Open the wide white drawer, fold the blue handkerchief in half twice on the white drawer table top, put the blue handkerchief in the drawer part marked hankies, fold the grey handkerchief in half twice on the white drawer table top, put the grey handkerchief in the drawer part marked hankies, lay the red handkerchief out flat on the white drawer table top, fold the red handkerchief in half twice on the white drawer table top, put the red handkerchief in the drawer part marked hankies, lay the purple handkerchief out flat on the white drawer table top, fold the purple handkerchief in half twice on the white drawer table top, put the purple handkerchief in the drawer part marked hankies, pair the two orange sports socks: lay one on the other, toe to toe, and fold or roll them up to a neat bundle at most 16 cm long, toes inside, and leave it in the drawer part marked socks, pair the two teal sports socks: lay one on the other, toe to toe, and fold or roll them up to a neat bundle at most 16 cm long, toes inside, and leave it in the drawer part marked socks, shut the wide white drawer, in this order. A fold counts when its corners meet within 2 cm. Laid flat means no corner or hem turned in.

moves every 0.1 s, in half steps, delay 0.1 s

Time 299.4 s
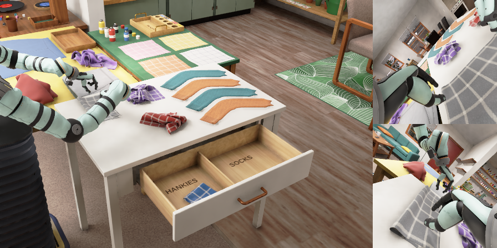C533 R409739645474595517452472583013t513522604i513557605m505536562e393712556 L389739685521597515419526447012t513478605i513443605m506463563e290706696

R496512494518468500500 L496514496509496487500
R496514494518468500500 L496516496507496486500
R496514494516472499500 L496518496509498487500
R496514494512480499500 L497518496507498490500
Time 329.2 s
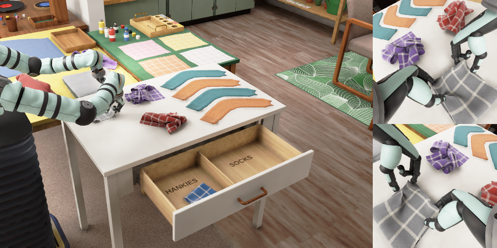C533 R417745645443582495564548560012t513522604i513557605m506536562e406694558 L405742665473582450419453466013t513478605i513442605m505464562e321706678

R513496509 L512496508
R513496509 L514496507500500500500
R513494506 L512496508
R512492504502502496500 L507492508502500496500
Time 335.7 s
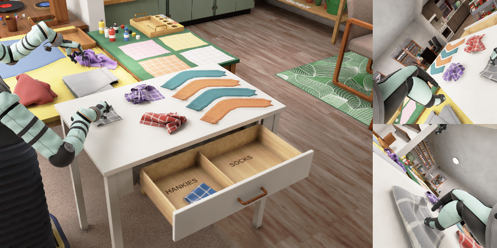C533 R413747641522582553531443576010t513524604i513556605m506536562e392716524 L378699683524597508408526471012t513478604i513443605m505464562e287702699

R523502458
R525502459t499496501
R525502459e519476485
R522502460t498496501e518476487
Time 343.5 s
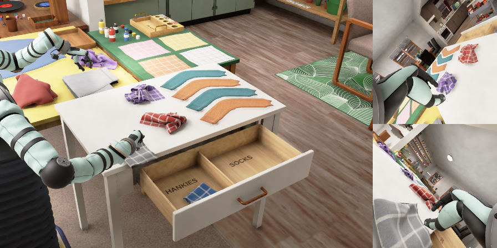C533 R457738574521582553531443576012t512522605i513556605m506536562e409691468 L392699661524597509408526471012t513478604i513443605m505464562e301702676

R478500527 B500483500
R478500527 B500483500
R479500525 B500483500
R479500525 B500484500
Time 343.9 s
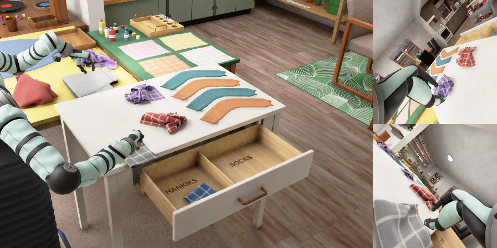C533 R457738574522582553531443576012t512522605i513556605m506536562e413692466 L395699656524597508408526471012t513478604i513443605m505464562e304702672

R479502525 B500484500
R479502525 B500485500
R479500523 B500485500
R480500521 B500485500
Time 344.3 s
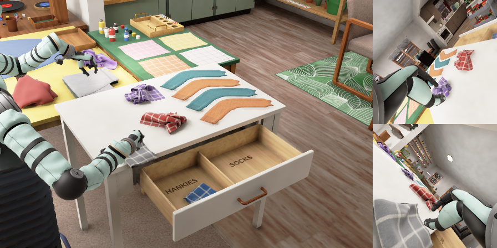C533 R457738574521582553531443576012t512522605i513556605m506536562e419696463 L400699649524597508408526471012t513478604i513443605m505464562e309702664

R480502521e518506536 B500486500
R481502520e520504537 B500487500
R483500521 B500487500
R484500519 B500488500
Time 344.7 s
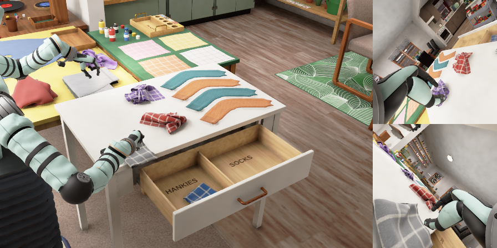C533 R457738573522582553531443576012t512522605i513556605m506536562e423697461 L403699645524597509408526471012t513478604i513443605m505464562e311702660

R485500517 B500489500
R486500515 B500490500
R487500513 B500491500
R487502512 B500492500
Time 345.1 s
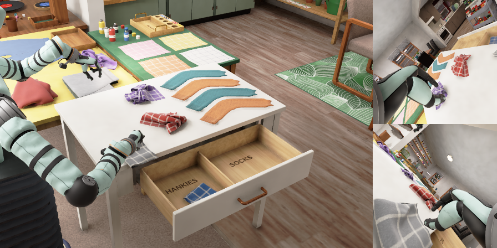C533 R457738573522582553531443576012t512522605i513556605m506536562e426698460 L405699641524597508408526471012t513478604i513443605m505464562e314702656

R487502512 B500493500
R488500510 B500494500
R490500506 B500495500
R491500504 B500496500
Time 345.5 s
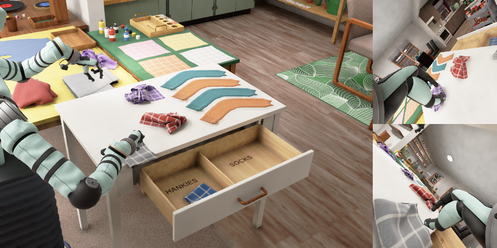C533 R457738573522582553531443576012t512522605i513556605m506536562e428699459 L407699638524597508408526471012t513478604i513443605m505464562e316702654

R494500504 B500497500
R495500502
hold
hold
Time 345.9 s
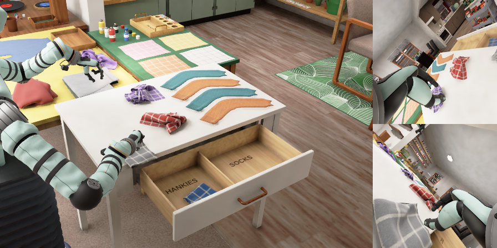C533 R457738573521582553531443576012t512522605i513556605m506536562e429700459 L408699637524597508408526471012t513478604i513443605m505464562e317702653

hold
hold
hold
R496498498
L496506498e510498503
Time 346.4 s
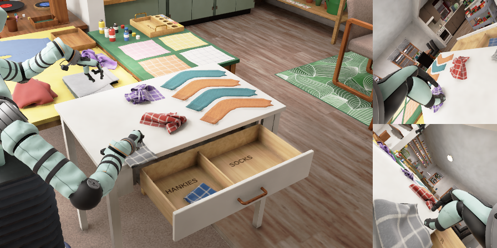C533 R457738573521582553531443576012t512522605i513556605m506536562e429700459 L408699637524597508408526471012t513478604i513443605m505464562e317702653

R496498498e516502517 L496512498e506498510
Re519504516 L496518498e509502513
Re523506516 L498524499e511508514
Re526508515 L498530499e513516513
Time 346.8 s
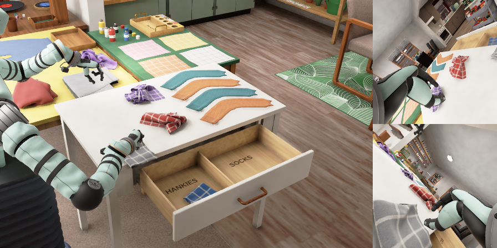C533 R457738573522582553531443576012t512522605i513556605m506536562e430700459 L408702637524597509408526471012t513478604i513443605m505464562e315702655

R498498499e529510514 L497534496e513520513
Re529510514 L496536498e513524515
Re530512512 L496538498e515526514
Re529514514 L496538498e517528515
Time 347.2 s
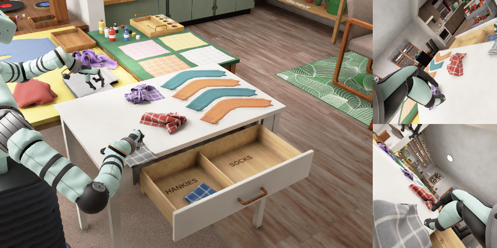C533 R457738573522582553531443576012t512522605i513556605m506536562e435703458 L408711637524597509408526471012t513478604i513443605m505464562e315706660

Re529512514 L496538498e517528515
R496500498e527512513 L496536498e516528513
Re524512514 L496534498e516526513
Re521512515 L496528498e516520513
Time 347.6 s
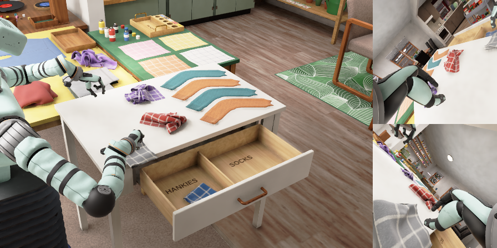C533 R457738573522582553531443576012t512522605i513556605m506536562e438705457 L408718637524597509408526471012t513478604i513443605m505464562e315710663

R496502498e519512516 L497522496e515516510
Re517510515 L497516496e514510507
R496504498 L495510497e513504506
R496502498 Le510500503
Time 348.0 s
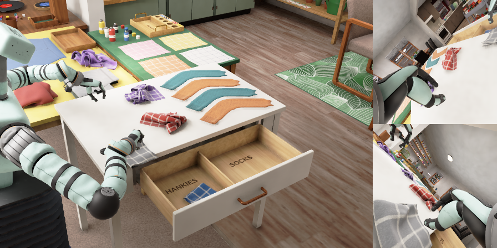C533 R457738573522582553531443576012t512522605i513556605m506536562e441707457 L408724637524597509408526471012t513478604i513443605m505464562e315712666

hold
hold
hold
hold
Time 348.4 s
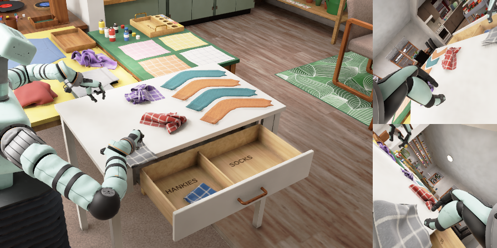C533 R457738573522582553531443576012t512522605i513556605m506536562e441707457 L407724637524597509408526471012t513478604i513443605m505464562e315710667

R502504492503494499500t501498500i500502500
R506502483504486500500t501493500i500508500
R510502476506478501500t500487500i500513500
R514504471507472499500t500484500i500517500
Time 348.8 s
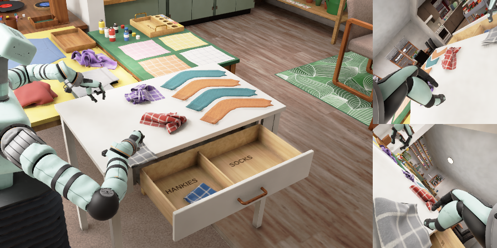C533 R458738572518581556525441577018t513518605i513561605m506536562e440704453 L407724637524597508408526471012t513478604i513443605m505464562e315710667

R514506471507470499500t500487500
R513506473509470500500
R510506476509470500500
R508506479509470500500
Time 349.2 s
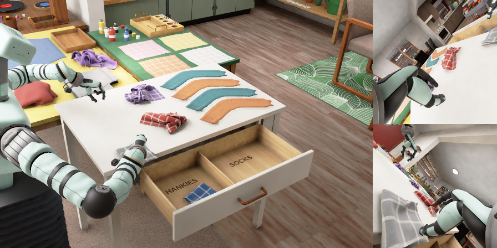C533 R461738566505577564507436577039t513504605i513575605m506536562e440698451 L407724637524597508408526471012t513478604i513443605m505464562e315710667

R506506483509470500500
R504506487509470500500
R503508490508470502500
R502510492508470502500
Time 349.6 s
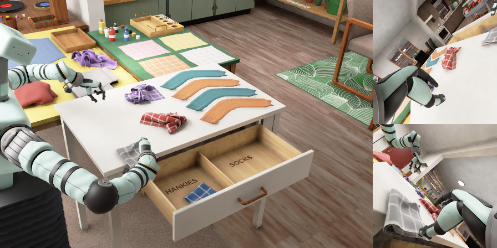C533 R463739564492573568491432573041t513503605i513576605m506536562e441696453 L407724637524597508408526471012t513478604i513443605m505464562e315710667

R499512493508472502500
R498516495507472504500
R499520497507470504500
R499526497507470504500
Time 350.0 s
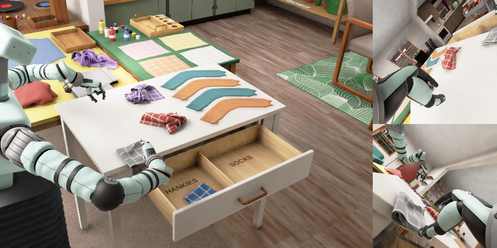C533 R463742562475569568477427565041t513503605i513576605m506536562e444699459 L407724637524597508408526471012t513478604i513443605m505464562e315710667

R498532499505470503500
R496534503505472503500
R490534506504478502500
R487528509502484501500
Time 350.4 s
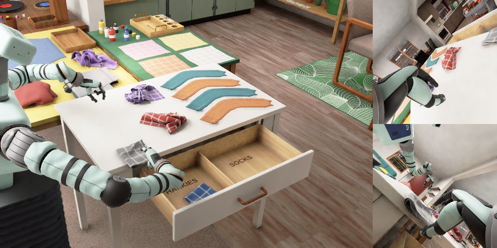C533 R463748562459565564465424554041t513503605i513576605m506536562e448706470 L408724637524597508408526471012t513478604i513443605m505464562e315710667

R488516505
hold
R496500498
R496500498
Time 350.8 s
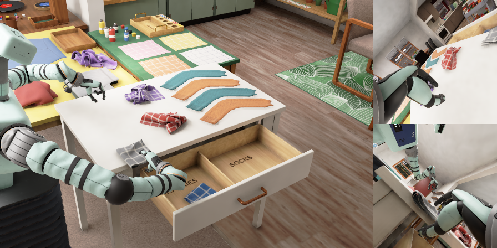C533 R462752564454564561462423551041t513503605i513576605m506536562e449710475 L407724637524597508408526471012t513478604i513443605m505464562e315710667

hold
hold
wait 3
R497500496
hold
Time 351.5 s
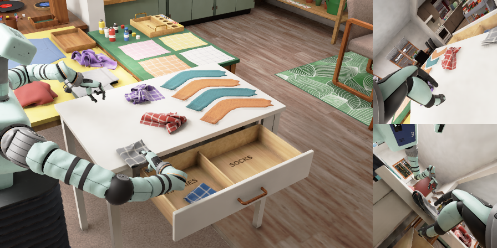C533 R462752563454564561462423551041t513503605i513576605m506536562e449710475 L407724637524597508408526471012t513478604i513443605m505464562e315710667

hold
hold
R488498505
R482498513501498498500
R481498515
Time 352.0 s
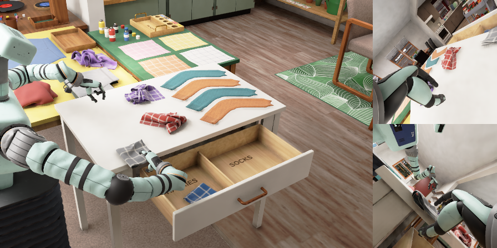C533 R462752564454564561462423551041t513503605i513576605m506536562e449710475 L407724637524597508408526471012t513478604i513443605m505464562e315710667

R482500513498500499500
R482500513
R482498513
R487498507
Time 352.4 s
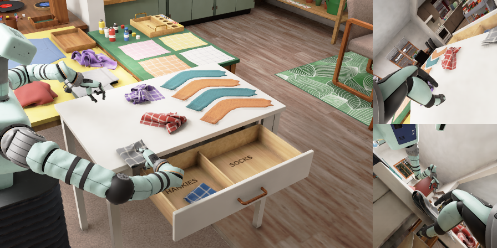C533 R458752568454565561461424552041t513503605i513576605m506536562e449710476 L407724637524597508408526471012t513478604i513443605m505464562e315710667

hold
hold
R497498496i500496500
R498498495t500503499i500494500
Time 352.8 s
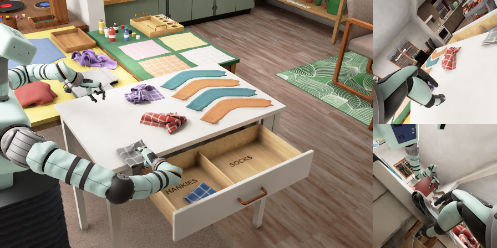C533 R458752569454565561461424552041t513503605i513576605m506536562e449710476 L407724637524597508408526471012t513478604i513443605m505464562e315710667

R498498495i500494500
R499498493t500503500i500494500
R501498494t500505500i500494500
R500498496i500495500
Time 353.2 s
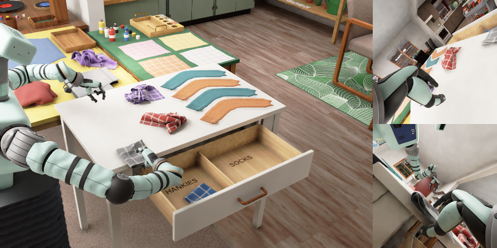C533 R458752568454565561461424552034t513506604i513568605m506536562e449710476 L407724637524597508408526471012t513478604i513443605m505464562e315710667

R498498495t500504500i500495500
R499498493t500505500i500495500
R499498493503500499500i500495500
R499498493t500505500i500496500
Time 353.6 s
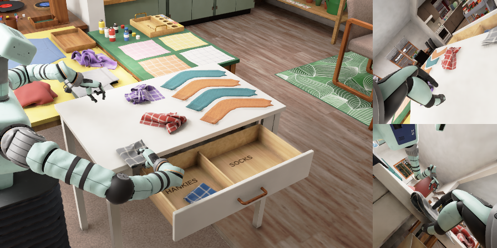C533 R459751567454564561461423551024t513512604i513561605m506536562e449709476 L407724637524597508408526471012t513478604i513443605m505464562e315710667

R498498495t500504500i500496500
R498498495t500504500i500496500
R498498495t500504500i500496500
R499498493t500504500i500496500
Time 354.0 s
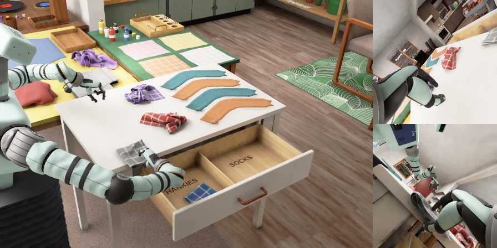C533 R460751566454564561461423551017t513517604i513556605m506536562e449709475 L407724637524597508408526471012t513478604i513443605m505464562e315710667

R499498493t500504500i500496500
R498498495t500504500i500495500
R498498495t499504500i500495500
R498498495t499504500i500495500
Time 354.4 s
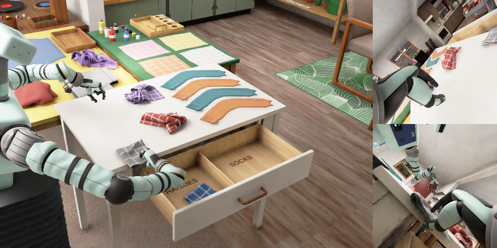C533 R461751565454564561461423551011t513521604i513552605m506536562e449709475 L407724637524597508408526471012t513478604i513443605m505464562e315710667

Rt500505500i501495500
R495498497t500505500i500495500
Rt500505500i501495500
Rt500505500i501495499
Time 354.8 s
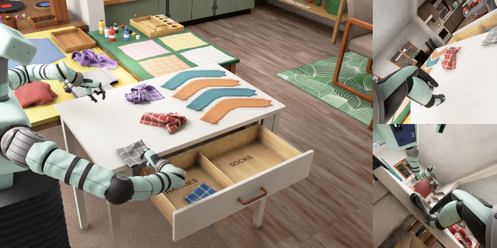C533 R461750564454564561461423551003t513526604i513546606m506536562e449709475 L407724637524597508408526471012t513478604i513443605m505464562e315710667

Rt500505500i501494499
Rt500505500
Rt500506500i501495499
Rt500507499i500498499
